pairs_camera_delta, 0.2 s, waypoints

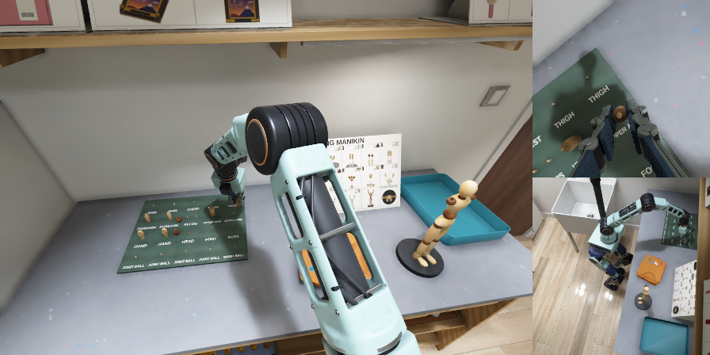R -108 83 880, 6 53 84, 97 18 -19, 18. Base. Head 3 39. Camera 1493, 0 -78 -63

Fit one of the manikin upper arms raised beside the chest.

position x=+44 y=-17 z=-27 rotation rx=-0.5 ry=+0.9 rz=+2.0 grip=-18 | base forward=+0 left=+0 turn_left=+0.0 | head pan=+0.1 tilt=+0.0
